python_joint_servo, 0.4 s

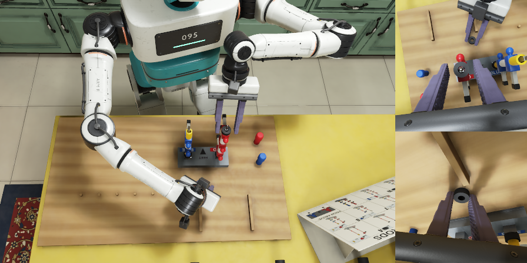R joints 83 18 -97 59 -63 80 85, 505 -48 32, -30 36 -88, -76 -65 0, 27. L joints 105 26 -77 118 -92 93 73, 415 31 261, 38 -14 -92, -34 -94 0, 44. Torso joints 295. Base. Camera 766 -221 1103, -39 18 -90, 32 95 5
right.servo_j([1.445, 0.315, -1.692, 1.021, -1.092, 1.390, 1.487])
right.gripper.move(0.027)
left.servo_j([1.830, 0.460, -1.348, 2.063, -1.602, 1.630, 1.271])
left.gripper.move(0.044)
torso.move(0.295)
base.move(0.000, 0.000, 0.000)

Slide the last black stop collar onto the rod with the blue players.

right.servo_j([1.471, 0.326, -1.685, 1.045, -1.084, 1.407, 1.507])
right.gripper.move(0.000)
left.servo_j([1.853, 0.462, -1.324, 2.064, -1.569, 1.651, 1.275])
